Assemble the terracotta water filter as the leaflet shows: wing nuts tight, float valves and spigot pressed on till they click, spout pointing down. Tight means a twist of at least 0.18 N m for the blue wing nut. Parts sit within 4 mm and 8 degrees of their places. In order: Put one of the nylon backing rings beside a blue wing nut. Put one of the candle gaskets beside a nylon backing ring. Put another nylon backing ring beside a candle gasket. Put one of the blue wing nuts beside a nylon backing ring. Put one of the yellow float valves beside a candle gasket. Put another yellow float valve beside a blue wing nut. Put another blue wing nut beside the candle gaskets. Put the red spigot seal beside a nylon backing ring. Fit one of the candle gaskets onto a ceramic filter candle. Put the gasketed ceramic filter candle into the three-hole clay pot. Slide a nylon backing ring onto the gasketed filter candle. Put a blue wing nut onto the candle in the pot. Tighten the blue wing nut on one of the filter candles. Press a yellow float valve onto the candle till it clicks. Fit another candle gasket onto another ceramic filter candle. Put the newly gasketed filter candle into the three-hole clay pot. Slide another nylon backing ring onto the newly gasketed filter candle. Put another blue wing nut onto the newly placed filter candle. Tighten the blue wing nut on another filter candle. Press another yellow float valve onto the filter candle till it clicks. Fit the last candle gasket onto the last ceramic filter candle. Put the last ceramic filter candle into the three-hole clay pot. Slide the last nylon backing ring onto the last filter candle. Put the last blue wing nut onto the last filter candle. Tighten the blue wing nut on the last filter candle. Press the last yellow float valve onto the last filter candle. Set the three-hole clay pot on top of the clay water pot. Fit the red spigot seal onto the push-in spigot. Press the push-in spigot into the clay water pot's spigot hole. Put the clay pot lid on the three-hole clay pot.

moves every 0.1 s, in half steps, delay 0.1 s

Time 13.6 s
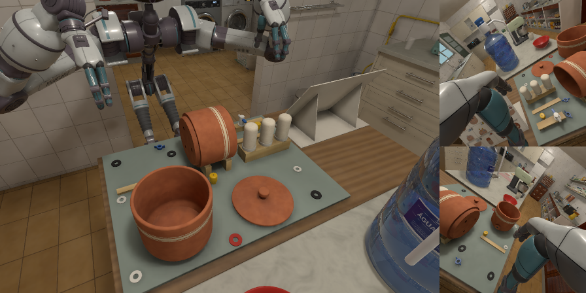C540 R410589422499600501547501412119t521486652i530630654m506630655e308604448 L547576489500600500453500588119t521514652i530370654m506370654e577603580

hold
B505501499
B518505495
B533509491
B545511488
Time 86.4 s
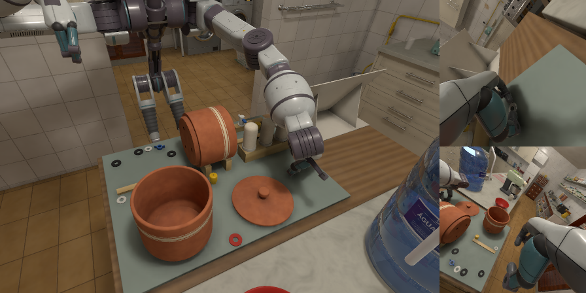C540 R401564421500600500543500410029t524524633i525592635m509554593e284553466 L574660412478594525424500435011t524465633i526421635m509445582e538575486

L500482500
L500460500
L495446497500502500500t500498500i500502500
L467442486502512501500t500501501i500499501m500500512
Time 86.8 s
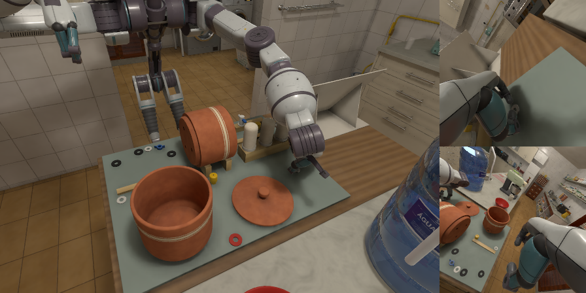C540 R401564421500600500543500410029t524524633i525592635m509554593e284553466 L574657412478594526424500435007t524462632i527425634m509445581e540573487

L450456480502518501500t500497501i500503501
L463478485t500496501i500503501
L489494495500504500500t500495500i500504500
Lt500495500i500504500
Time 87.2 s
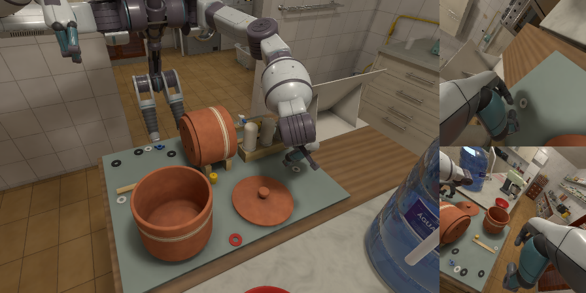C540 R401564421500600500543500410029t524524633i525592635m509554593e284553466 L567647409481594528419500442003t524460633i527427635m509445593e541566488

Lt500496500i501505500
hold
L500500500t500496500i501504500
Lt500496500i500503500
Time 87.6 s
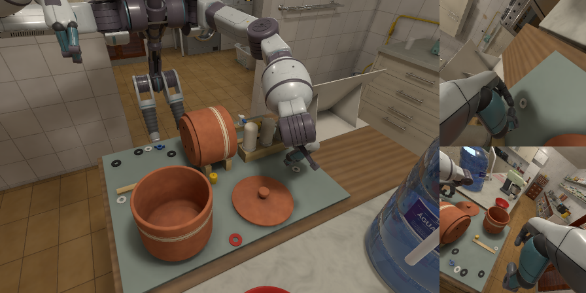C540 R401564421500600500543500410029t524524633i525592635m509554593e285553466 L567648409481594528418500442000t524455633i528432635m509445593e541566488

Lt500496500
Lt500496500
L500496500t500500499i500499500
L500484500t500508502i499492501
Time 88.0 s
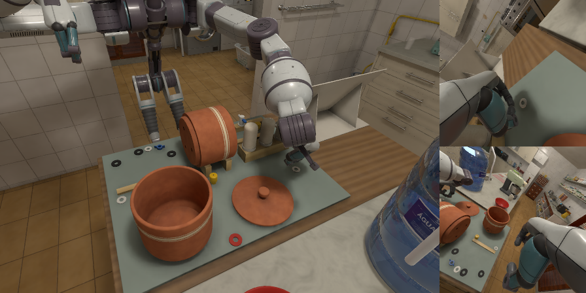C540 R401564421500600500543500410029t524524633i525592635m509554593e284553466 L567648409481594528418500442000t524452634i528434636m509445593e541566488

L500472500t500516501i498482500
L500470500t500518498i497481499
L500478500t500515498i498483499
L502488501t500510499
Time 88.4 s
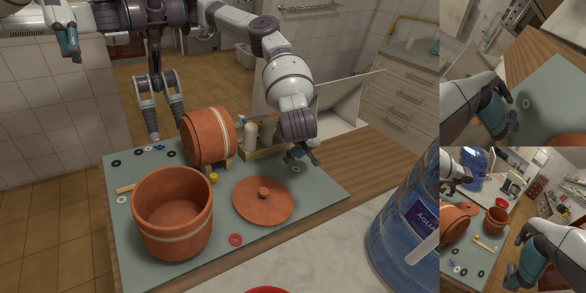C540 R401564421500600500543500410029t524524633i525592635m509554593e284553466 L567643409481594528418500442012t524464634i526419636m509445593e542564488

hold
hold
hold
L502502501496506498500t500498500i500502500
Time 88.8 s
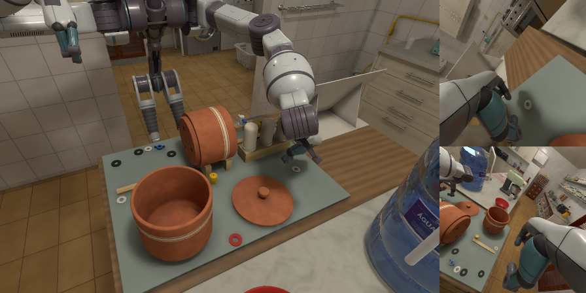C540 R401564421500600500543500410029t524524633i525592635m509554593e284553466 L567642409481594528418500442026t524474633i525410635m509445593e543563489

L504504502493514497500i500502499m500501499
L508504506486522496500t500499500i500501500
L510506507482528496500t500499500i500501500m500500499
L512506508480530495500t500497499i500503499m500500497e561468553
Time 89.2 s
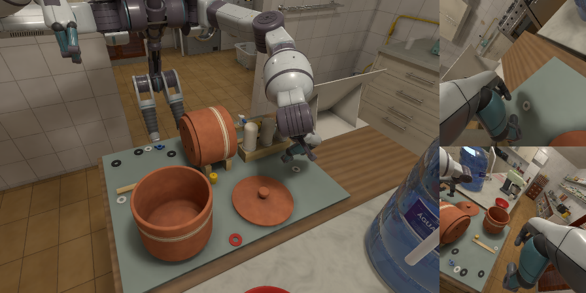C540 R401564421500600500543500410029t524524633i525592635m509554593e284553466 L568643409485596525414499450024t524473633i525411635m509446593e548561493

L510508507481530493500t500499500i500501500m500500501e552470549
L510508507481530493500m500500501
L510508507480532495500
L510508507482532496500
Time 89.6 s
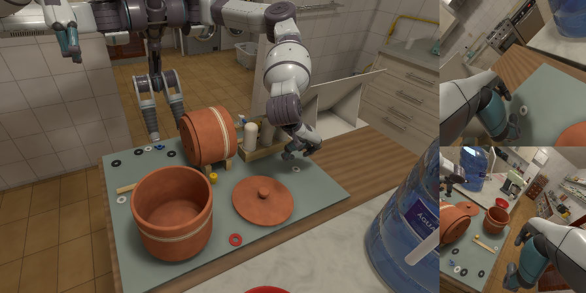C540 R401564421500600500543500410029t524524633i525592635m509554593e284553466 L571644410494599514405498470021t524471633i525413635m509446592e559555503

L510510507482530496500
L508516506485524495500
L506526505488518497500
L504532502494510499500e511508514
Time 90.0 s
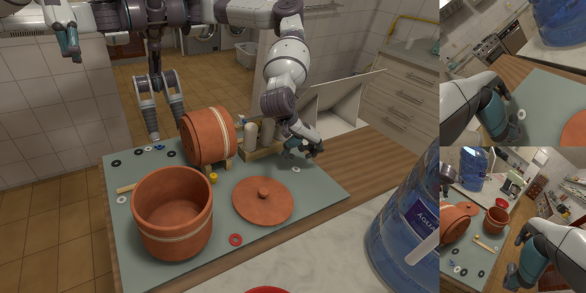C540 R401564421500600500543500410029t524524633i525592635m509554593e284553466 L573646411499600503400500491022t524471633i525412635m509446593e568553513

L502534501e502510501
L501522498
hold
hold
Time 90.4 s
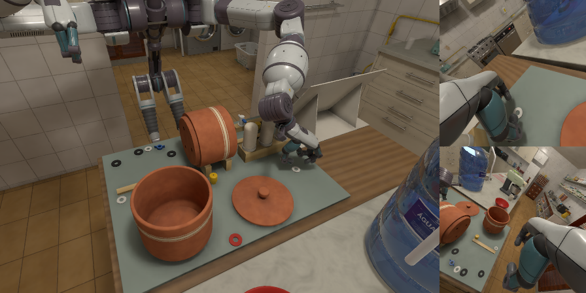C540 R401564421500600500543500410029t524524633i525592635m509554593e284553465 L573652411500600501400500495022t524471633i525412635m509446593e569555514

hold
hold
L500504500
L497508501
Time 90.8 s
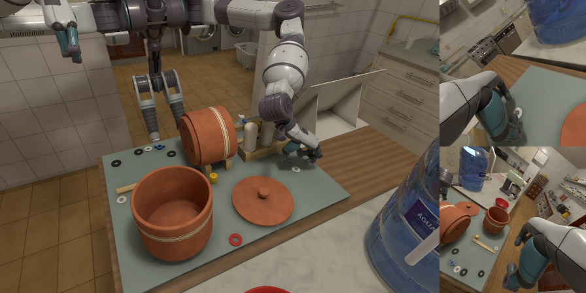C540 R401564421500600500543500410029t524524633i525592635m509554593e284553465 L573652411500600500400500495022t524471633i525412635m509446593e569555514

L497510501
L497510501
L497510501
L497510501
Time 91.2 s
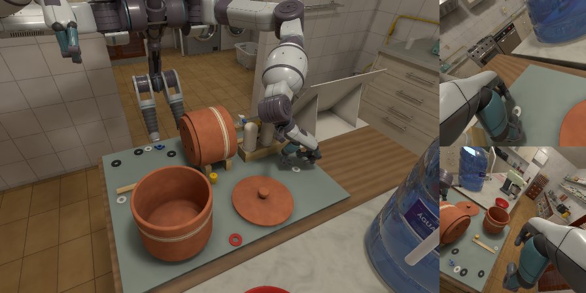C540 R401564421500600500543500410029t524524633i525592635m509554593e284553465 L573654411500600500400500495022t524471633i525412635m509446593e569556514

L498510499
L498510499
L500510500
L500510500
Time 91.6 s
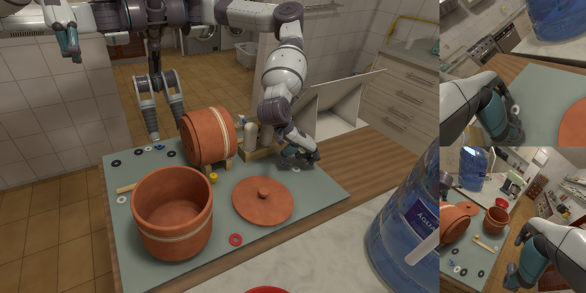C540 R401564421500600500543500410029t524524633i525592635m509554593e284553465 L573656411500600500400500495022t524471633i525412635m509446593e569557514

L500510500
L500510500
L500508500
L500506500
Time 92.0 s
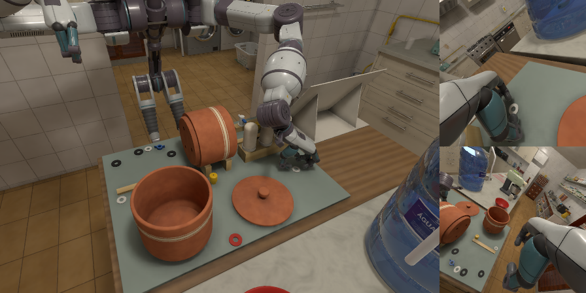C540 R401564421500600500543500410029t524524633i525592635m509554593e284553465 L573658411500600500400500495022t524471633i525412635m509446593e568559513

L500504500
L500504500
L500506500
L500506500
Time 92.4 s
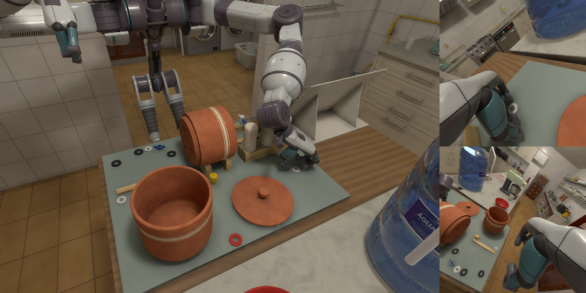C540 R401564421500600500543500410029t524524633i525592635m509554593e284553465 L573659411500600500400500495022t524471633i525412635m509446593e568559513

L500506500
L500504500
L500504500
L500504500
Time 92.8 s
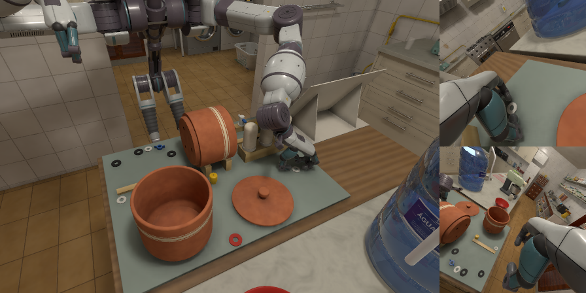C540 R401564421500600500543500410029t524524633i525592635m509554593e284553465 L573660411500600500400500495022t524471633i525412635m509446593e568560513

L498506499
L500506500
L500506500
L500500500
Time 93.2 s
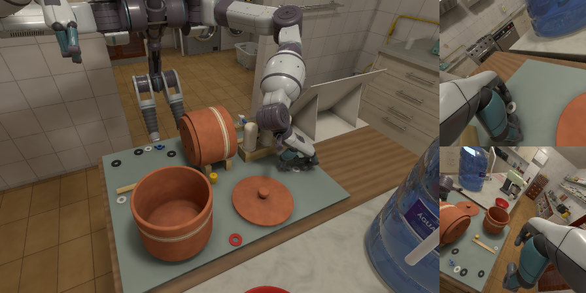C540 R401564421500600500543500410029t524524633i525592635m509554593e284553465 L573661411500600500400500495022t524471633i525412635m509446593e568561513

Li500499501
hold
hold
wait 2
Lt500498500i500502500
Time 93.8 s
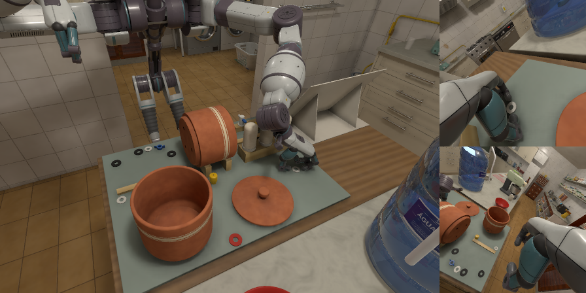C540 R401564421500600500543500410029t524524633i525592635m509554593e284553465 L573661411500600500400500495022t524471633i525412635m509446593e568561513

Lt500495500i500505500
hold
Li501505500
Lt500498500i501505500
Li501505500
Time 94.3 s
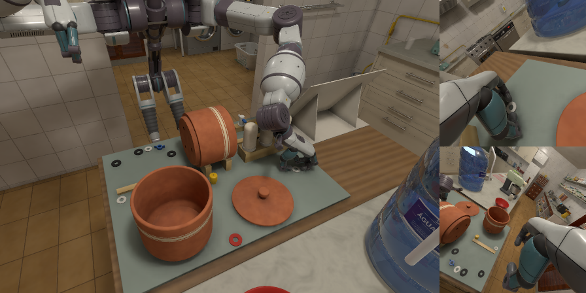C540 R401564421500600500543500410029t524524633i525592635m509554593e284553465 L573661411500600500400500495015t524467633i526417635m509446593e568561513

Lt500498500i500505500
Lt500497500i500504500
Lt500501500i500501500
L500502500t500498499i500502499m500500498
Lt500498498m500501496
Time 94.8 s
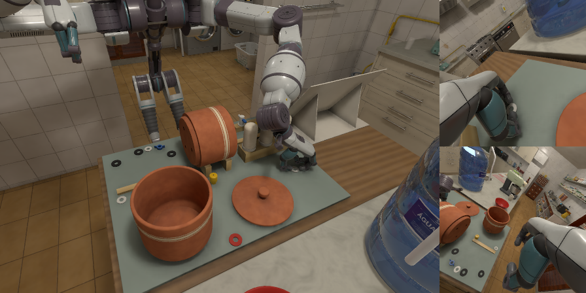C540 R401564421500600500543500410029t524524633i525592635m509554593e284553465 L573661411500600500400500495012t524466634i526422635m509446593e568561513

Lt500496499i500504499
L500502500m500500496
Li501504499m500500496
L500504500t500496498m500500496
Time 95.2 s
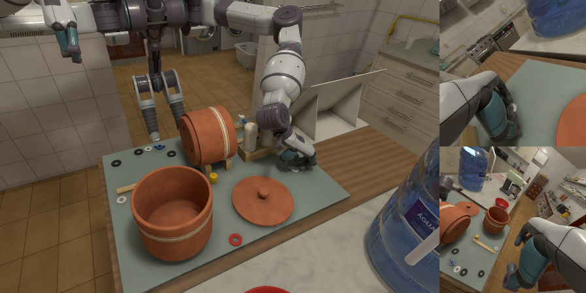C540 R401564421500600500543500410029t524524633i525592635m509554593e284553465 L573661411500600500400500495011t524466634i526422635m509446588e568561513

Lm500500496
hold
Lm500499497
hold
L500502500
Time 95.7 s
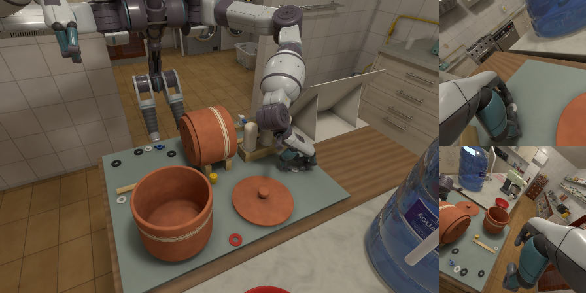C540 R401564421500600500543500410029t524524633i525592635m509554593e284553465 L573661411500600500400500495011t524465634i527422635m509446583e568561513

L500492500
L500478500
L498456499
L488442497500502500500
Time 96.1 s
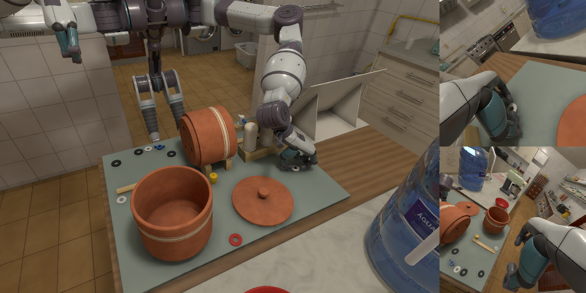C540 R401564421500600500543500410029t524524633i525592635m509554593e284553465 L573658411500600500400500495012t524465633i527421636m509445582e569560513

L458440480500508500500e490466489
L430450467502512501500e474468470
L408462456504516502500e464476459
L405466453504516502500e460484454
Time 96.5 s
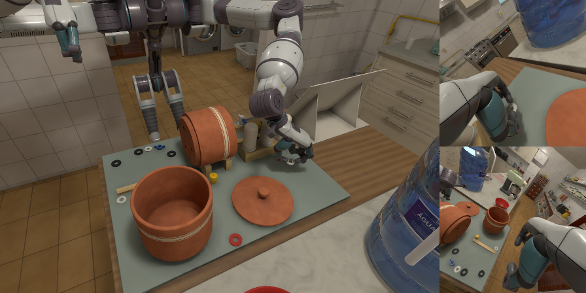C540 R401564421500600500543500410029t524524633i525592635m509554593e285553465 L563647406499600500400499501011t524465633i527421636m509445582e567554512

L404470455504516502500e458488453
L405468457504516502500e455484454
L404470459504518502500e454486456
L403468458503518504500e454484458
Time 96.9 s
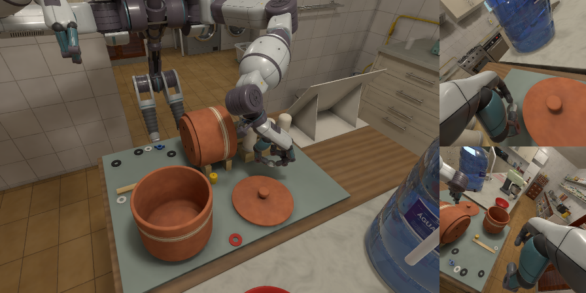C540 R401564421499600500543500410029t524524633i525592635m509554593e285553465 L543641397499600503401498513011t524465633i527421636m509445582e558551502

L400472459503518504500e452490457
L399474461502520501500e451490459
L399474465502520501500e450488461
L397476469501520503500e452486466
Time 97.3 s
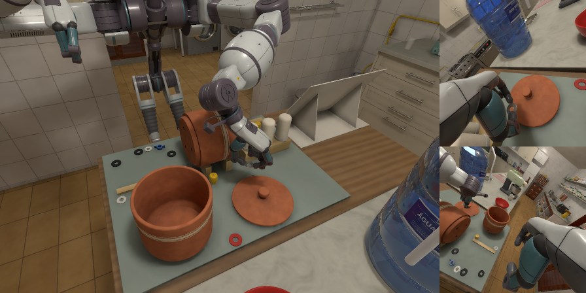C540 R401564421499600500543500410029t524524633i525592635m509554593e285553465 L522635389498600505404497526011t524465633i527421636m509445582e548548494

L394480476501522503500
L393482482502524501500
L393488493502526501500e464492478
L393492502499528502500e470486484
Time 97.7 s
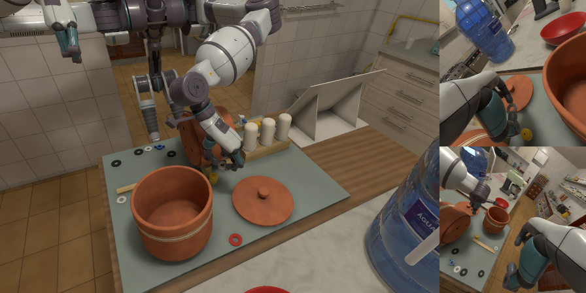C540 R401564421499600500543500410029t524524633i525592635m509554593e284553465 L501630385498600507409496541011t524465633i527421636m509445582e539546487

L393500516497532501500
L395508530497532501500
L401518541497534501500e493496497
L406524548497536501500
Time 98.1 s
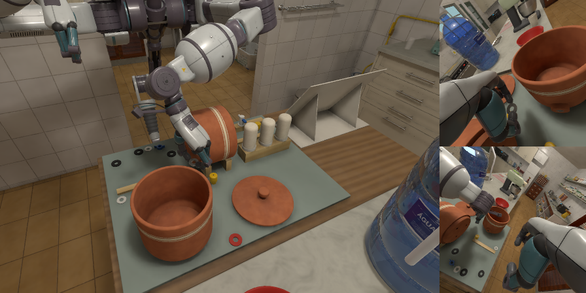C540 R401564421500600500543500410029t524524633i525592635m509554593e285553465 L479631388500600506420496560011t524465633i527421636m509445582e533544484

L411530557497538501500
L417538562497538501500e509508504
L424542568496538503500e509508504
L429544570496540503500e511510505
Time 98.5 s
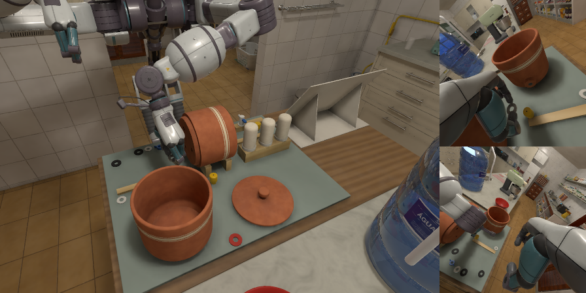C540 R401564421500600500543500410029t524524633i525592635m509554593e284553465 L461637400501600503439498579011t524465633i527421636m509445582e533545484

L432546574496540503500t500497499i500505497m500499499e512520503
L438548570496536503500e508522502
L451556556499528502500
L467556537499520502500
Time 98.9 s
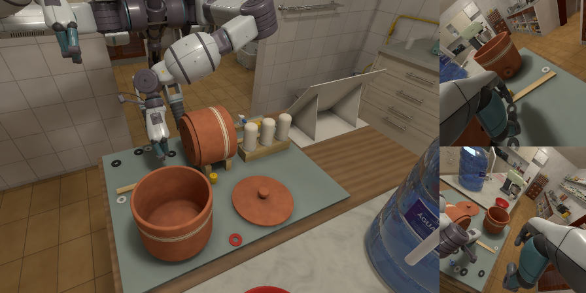C540 R401564421500600500543500410029t524524633i525592635m509554593e285554465 L447647415501600500462501593012t524466634i526422635m509444581e535548484

L482558520501512503500
L492546507e497526496
L499524502e496510498
L500506500500500500500e498502499
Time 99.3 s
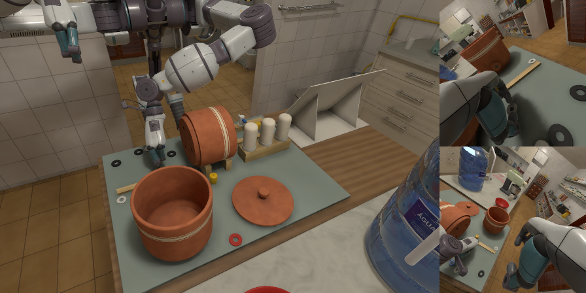C540 R401564421500600500543500410029t524524633i525592635m509554593e284553466 L443657418500600500469500595012t524466634i526422635m509444581e534555483

hold
hold
L500500500
L500506500
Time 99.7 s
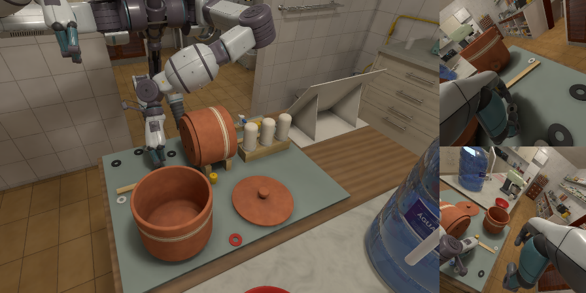C540 R401564421500600500543500410029t524524633i525592635m509554593e284553466 L444657418500600500469500595012t524466634i526422635m509444581e534555483

L500510500
L500512500
L500510500
L500508500
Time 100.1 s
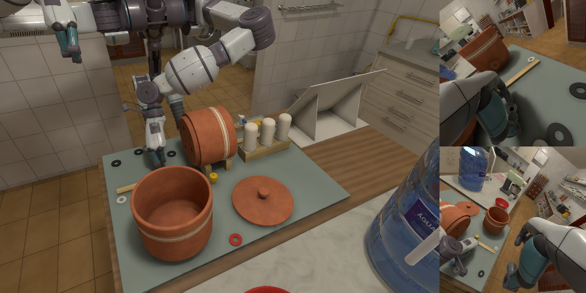C540 R401564421500600500543500410029t524524633i525592635m509554593e284553466 L443659418500600500469500595012t524466634i526422635m509444581e534556483

L500506500
L500506500
L500506500
L500506500
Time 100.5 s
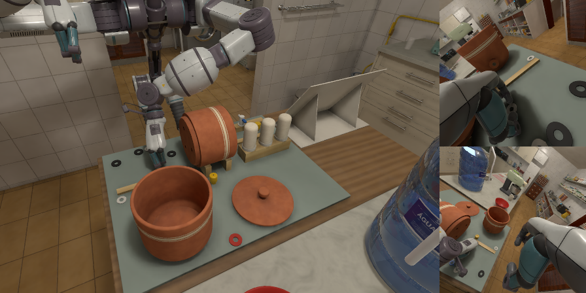C540 R401564421500600500543500410029t524524633i525592635m509554593e284553466 L443660418500600500469500595012t524466634i526422635m509444581e534557483

L500500500
hold
hold
hold
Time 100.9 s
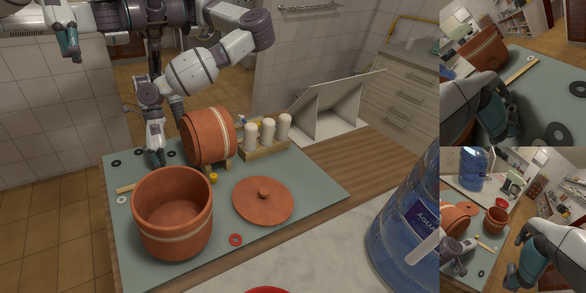C540 R401564421500600500543500410029t524524633i525592635m509554593e284553466 L443660418500600500469500595012t524466634i526422635m509444581e534558483

hold
hold
Lt500498499i500503499
Lt500499500i500501500
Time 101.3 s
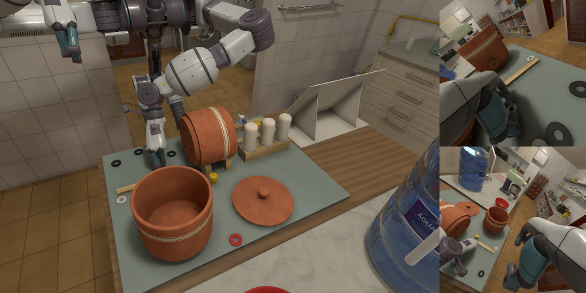C540 R401564421500600500543500410029t524524633i525592635m509554593e284553466 L443660418500600500469500595012t524466634i526422635m509444581e534558483

Lt500501500i500499500
hold
Lt500502500i500498500
Lt500503500i499496500m500501503
